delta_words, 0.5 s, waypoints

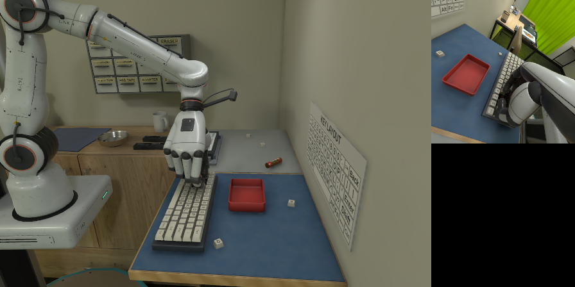R -51 381 672, 9 99 7, -19 8 -98, 7, tips 24 46 155, 25 87 154, 8 62 105, -14 57 94, -31 55 85. Base. Camera 412, -1 37 93, 100 4 0

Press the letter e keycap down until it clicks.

R up 3 away 2 tipaway 0 open 1t500500500i499502504m500501500r500500500l500500500 B500500500
